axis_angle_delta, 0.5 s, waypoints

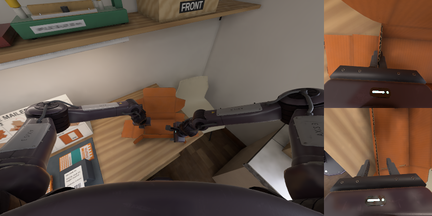R 427 -64 51, 24 33 -91, 97 -1 26, 50. L 521 126 17, 29 0 -96, 0 -100 0, 2. Base. Head 0 52. Camera 130 0 708, 62 0 -78, 0 -100 0

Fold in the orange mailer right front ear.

right position: 1.3 -9.5 -2.1; rotation: -0.82 -0.56 -0.13 7.9
left position: -0.5 0.1 -1.1; rotation: 0.28 0.81 -0.51 0.9; gripper: 0.0
base: 0.0 0.0 0.0
